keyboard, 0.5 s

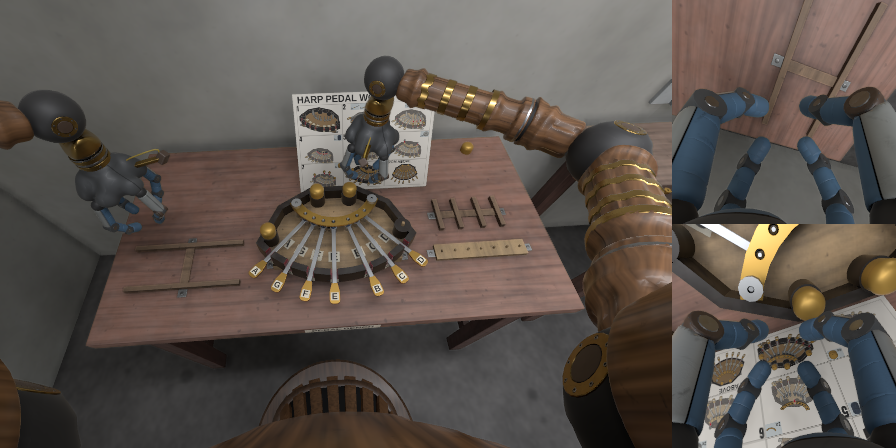R 85 662 592, -5 100 3, -48 -5 87, 53, tips 0 -36 179, 36 0 178, 0 37 179, -36 0 179. L -458 620 414, 0 100 0, 93 0 -36, 53, tips 0 36 179, 36 0 178, 0 -36 179, -36 0 179. Base. Head -4 58. Camera 819, 0 85 53, 100 0 0

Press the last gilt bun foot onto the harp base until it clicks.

R> d72 r29 w42 x1 L> x1
